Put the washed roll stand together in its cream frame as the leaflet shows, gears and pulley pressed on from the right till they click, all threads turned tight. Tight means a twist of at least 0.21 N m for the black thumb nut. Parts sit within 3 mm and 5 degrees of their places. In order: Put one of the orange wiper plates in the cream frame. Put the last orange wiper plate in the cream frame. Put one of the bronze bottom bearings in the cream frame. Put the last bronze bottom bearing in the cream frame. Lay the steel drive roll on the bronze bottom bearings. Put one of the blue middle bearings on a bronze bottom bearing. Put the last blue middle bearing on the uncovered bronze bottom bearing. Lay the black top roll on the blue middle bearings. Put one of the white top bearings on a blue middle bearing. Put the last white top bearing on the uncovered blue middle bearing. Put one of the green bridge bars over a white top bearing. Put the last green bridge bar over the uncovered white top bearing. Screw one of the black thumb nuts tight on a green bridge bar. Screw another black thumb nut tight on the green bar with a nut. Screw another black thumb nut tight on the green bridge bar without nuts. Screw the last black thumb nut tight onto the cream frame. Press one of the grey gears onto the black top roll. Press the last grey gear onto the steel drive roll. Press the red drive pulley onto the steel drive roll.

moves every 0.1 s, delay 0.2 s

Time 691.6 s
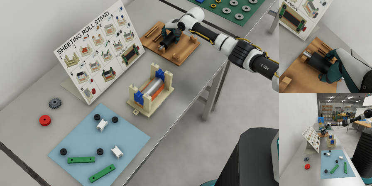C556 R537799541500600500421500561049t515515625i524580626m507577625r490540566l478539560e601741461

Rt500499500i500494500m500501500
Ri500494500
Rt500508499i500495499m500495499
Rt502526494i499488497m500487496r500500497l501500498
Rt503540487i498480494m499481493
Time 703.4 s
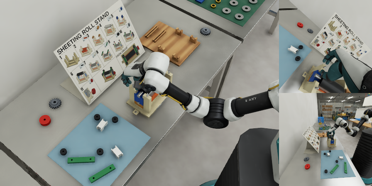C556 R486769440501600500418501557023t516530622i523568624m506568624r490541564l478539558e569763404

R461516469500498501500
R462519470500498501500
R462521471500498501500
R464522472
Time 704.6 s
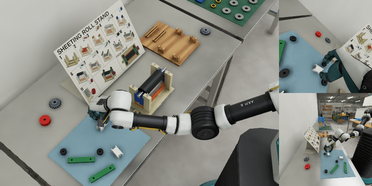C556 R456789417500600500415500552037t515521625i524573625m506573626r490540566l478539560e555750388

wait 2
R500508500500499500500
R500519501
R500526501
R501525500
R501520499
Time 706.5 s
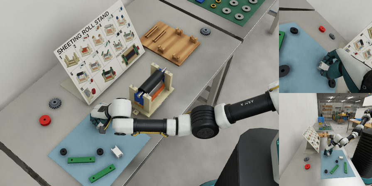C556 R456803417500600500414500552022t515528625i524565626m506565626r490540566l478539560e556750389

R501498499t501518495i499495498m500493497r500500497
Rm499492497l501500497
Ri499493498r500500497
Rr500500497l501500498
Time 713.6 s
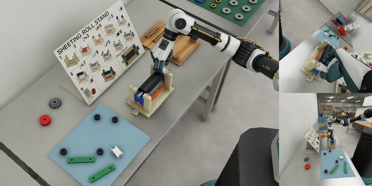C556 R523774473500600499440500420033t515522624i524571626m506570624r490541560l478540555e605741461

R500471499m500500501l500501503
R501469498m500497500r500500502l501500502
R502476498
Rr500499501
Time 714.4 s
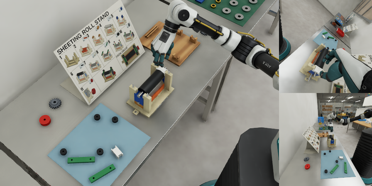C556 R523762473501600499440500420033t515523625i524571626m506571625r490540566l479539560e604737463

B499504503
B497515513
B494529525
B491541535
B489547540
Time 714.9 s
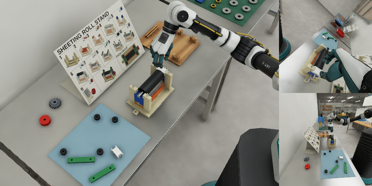C556 R520763467501600499442499419033t515523625i524571626m506571625r490540566l479539560e600737456

B489547540
B492539533
B495525522
hold
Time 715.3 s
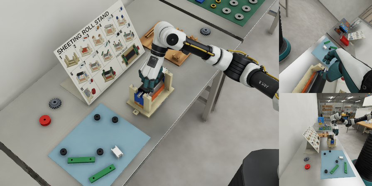C556 R509761432501600500452500412033t515523625i524571626m506571625r490540566l479539560e590737434

hold
R500500504
hold
hold
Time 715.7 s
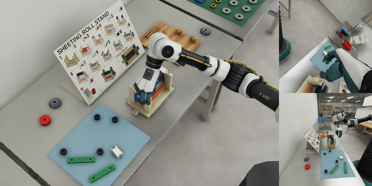C556 R507763427501600499454500411033t515523625i524571626m506571625r490540566l479539560e588737431

hold
hold
hold
hold
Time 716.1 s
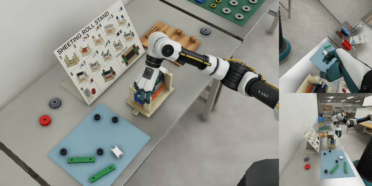C556 R507762426501600500454500411033t515523625i524571626m506571625r490540566l479539560e588737430

hold
hold
R493503488500503500500t500498500i500502500m500502500
R483510478500506500500
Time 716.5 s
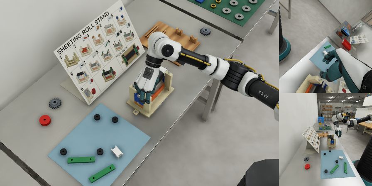C556 R507762426501600499454500411033t515523625i524571626m506571625r490540566l479539560e588737430

R474517467500509500500
R468520461501511501500
R466521458501512501500
R466521457501512501500
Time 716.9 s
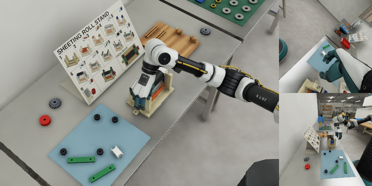C556 R499767417501600499446500416037t515521625i524573626m506572625r490540566l479539560e581746421

R466522457501512500500
R466522457501512500500
R467521459501512501500
R470521463501511501500
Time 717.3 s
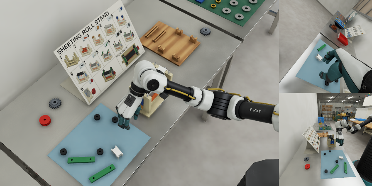C556 R486777400501600500433500426037t515521625i524573626m506573625r490540566l479539560e571756401

R479523473501508501500
R488522484
R496514494
R500505499500501501500
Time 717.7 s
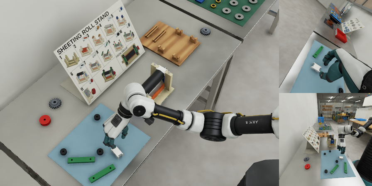C556 R475786387501600500424500436037t515521625i524573626m506573625r490540566l479539560e566760387

hold
hold
hold
hold
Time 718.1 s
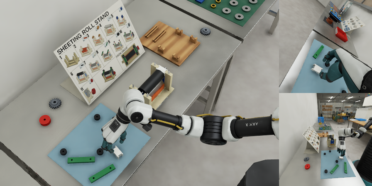C556 R474789386500600500423500436037t515521625i524573626m506573625r490540566l479539560e566760386

hold
R501508498500499500500
R500519497500498499500
R501526498
R500525499
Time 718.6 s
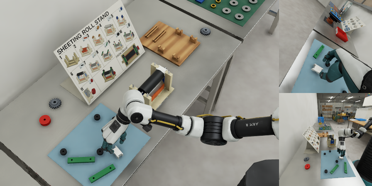C556 R474793386500600500424500435037t515521625i524573626m506573625r490540566l479539560e566761386

R501520499
R501514499
R501507499
hold
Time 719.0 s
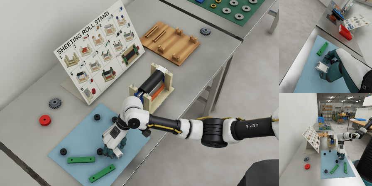C556 R474802386501600500424500435037t515521625i524573626m506573625r490540566l479539560e567762384

R501498499
Rt500506500i500494500m500495500
hold
Rt500506500i500494500m500495500
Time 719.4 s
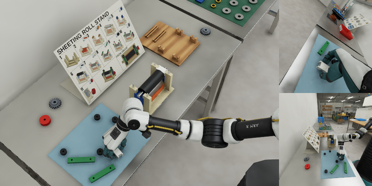C556 R474803386501600500424500435034t515522625i524572626m506571625r490540566l479539560e567762384

Rt500505500i500494500m500495500
Rt500505500i500494500m500495500
Rt500500499i500498500m500495500
Rt500504499i499497499m500499499
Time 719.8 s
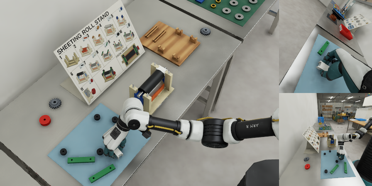C556 R474803386501600500424500435022t515528625i524565626m506565626r490540566l479539560e567762384

Rt501510497i499495498m500497498r500500498l500501498
Rt502517496i499493498m500495498r500500497l500500497
Ri499493498m500494498r500500497l501500497
Ri499492498r500500497l501500497
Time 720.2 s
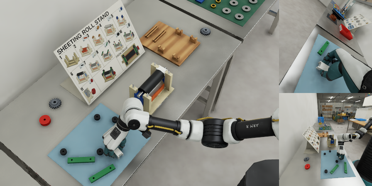C556 R474803386501600500424500435021t515528624i524564626m506564625r490540564l479539558e567762384

Rr500500497
Rm499493497r500500497l500500498
Rr500500497l500500498
hold
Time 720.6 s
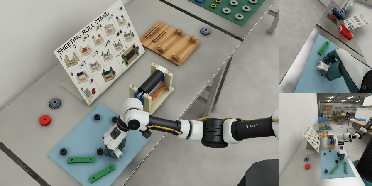C556 R474803386501600500424500435020t515529624i524564626m506564625r490540560l479539555e567762384

Rr500501498l500501498
hold
hold
R500497499m500494498r499501499l500501499
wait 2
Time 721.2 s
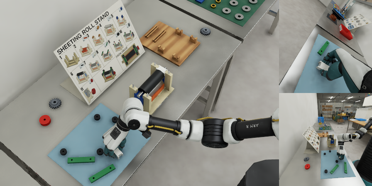C556 R474803386501600500424500435020t515529624i524564626m506564625r490541557l479540552e567762384

Rr500501499l500501499
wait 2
R503487503
R506475509501499500500
R511466522502497499500
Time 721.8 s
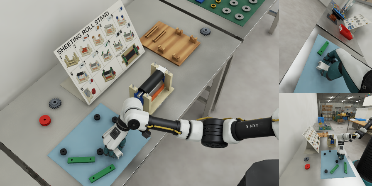C556 R474803386501600500424500435020t515529624i524564626m506564625r490542556l478542551e567762385

R515465532502495497500
R517463539503495497500
R518463539503495497500
R519463539503495497500
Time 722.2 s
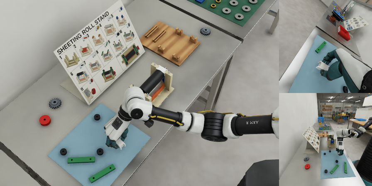C556 R478790396502600503427504432020t515529624i524564626m506564625r490542556l478542551e567757395

R519462540502495497500
R519463540502495496500
R519464541503495496500
R520471543503494497500
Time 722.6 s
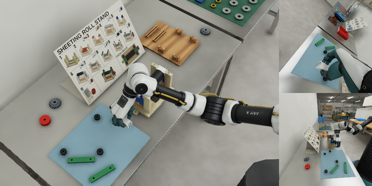C556 R485776413506600507432509427020t515529624i524564626m506564625r490542556l478542551e568749407

R522479545503494497500
R521489544503495497500
R519497539502496497500
R514508526502497498500
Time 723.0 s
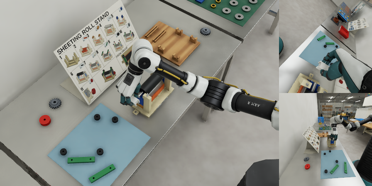C556 R493766431510599511439515422020t515529624i524564626m506564625r490542556l478542551e568739416

R508514514
R504511504
hold
R501498499
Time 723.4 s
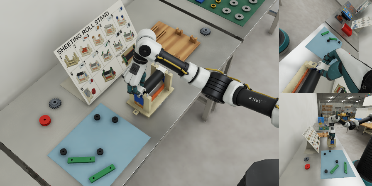C556 R497770441511598514442518421020t515529624i524564626m506564625r490542556l478542551e570738418

hold
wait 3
R502500498499502500500
R502502498499504500500
R502504498
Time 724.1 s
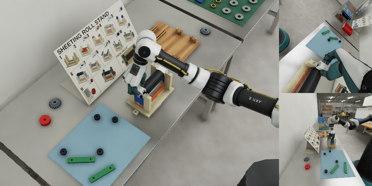C556 R497770442511598514442518421020t515529624i524564626m506564625r490542556l478542551e570738418

R502503499
R503501500500501501500
R504499502
R504499502498500502500
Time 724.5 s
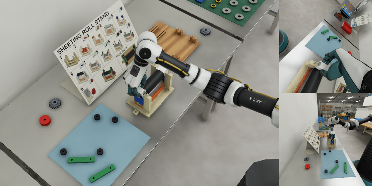C556 R497773441512598513439517423020t515529624i524564626m506564625r490542556l478542551e571739419

R503499501495500504500
R503499501493500505500
R503499501493500506500
R503499500493500506500
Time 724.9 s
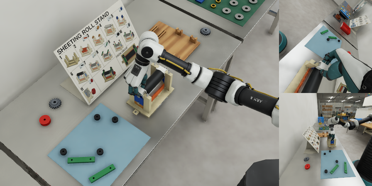C556 R498773442508599508438511423020t515529624i524564626m506565625r490542556l478542551e574739421

R503498500494500505500
hold
hold
hold
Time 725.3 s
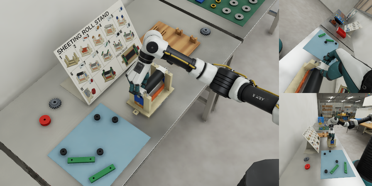C556 R498773442501600499437500422020t515529624i524564626m506564625r490542556l478542551e578738424

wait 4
Rt501507498i499495499m500497499
Rt500499500i500499500m500499500
R502498498t500498500i500502500m500502500
Rt500496500i500504500m500504500
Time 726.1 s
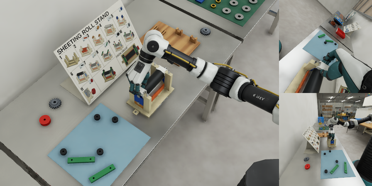C556 R498773442501600499438500422021t515529624i524564626m506565625r490542556l478542551e578738424

Rt500495500i500508500m500507500r500499502l500499501
Rt500495500i500505500m500504500r500497503l501498505
Rt500498500i500502499r500499506l500499503
Rr500500504l501498503
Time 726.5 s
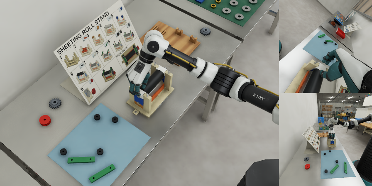C556 R498773442501600499438500422031t515524625i524570626m506570626r490541557l478541552e578738424

R501494499r500499503l501498503
R501486499r500500502
R501480499r500500502l500500502
R502479498r500500502
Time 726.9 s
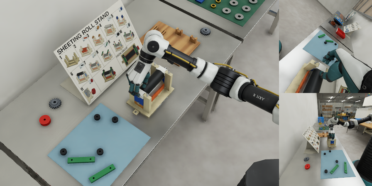C556 R498772442501600499438500422033t515523624i524570625m506571625r490540563l479538557e578737425

R501483498r500500502l500500501
Rl500500502
hold
hold
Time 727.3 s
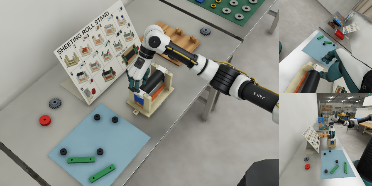C556 R498765442501600499438500422033t515523624i524571625m506571625r490540565l479538558e577735425

Rr500500501
hold
hold
R498500492500505500500i500501500m500501500
R494502484500510500500
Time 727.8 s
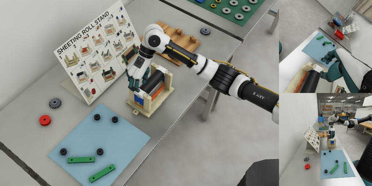C556 R498765442501600499438500422033t515523624i524571625m506571625r490540566l478539560e577735425

R490504475500516500500
R488504471500519501500
R487505469500521501500
R486505469500521500500
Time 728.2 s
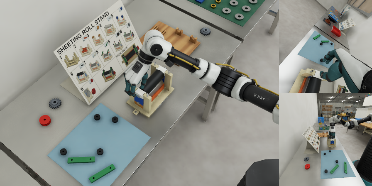C556 R494767434501600499423500436034t515523624i524571625m506572626r490540566l478539560e582741425

R486505469500521500500
R485506468500521500500
R486506469501521500500
R486506469501520500500
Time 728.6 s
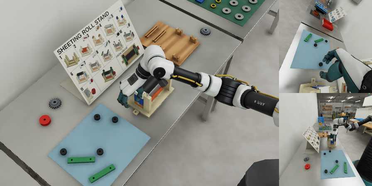C556 R488770422501600498408500461034t515523624i524571625m506572626r490540566l478539560e582750418

R486505469501521500500
R486505469500521500500
R486505468500521500500
R485506469501520500500
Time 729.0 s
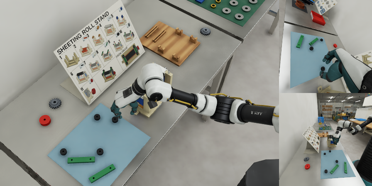C556 R482773409500600498401500489034t515523624i524571625m506572626r490540566l478539560e576760402

R485506469501521500500
R486506470501521500500
R486505469501521500500
R486505469501521500500
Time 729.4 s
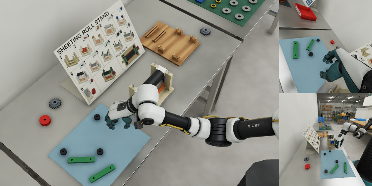C556 R476776397500600498402500519034t515523624i524571625m506572626r490540566l478539560e570765382

R486506469501521500500
R486506469501521500500
R486506469501521500500
R485505469501521500500
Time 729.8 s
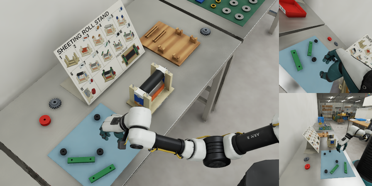C556 R470779385500600499411500546034t515523624i524571625m506572626r490540566l478539560e564763363

R485505469501521500500
R486505469501520500500
R487506470501520500500
R488507472500519500500
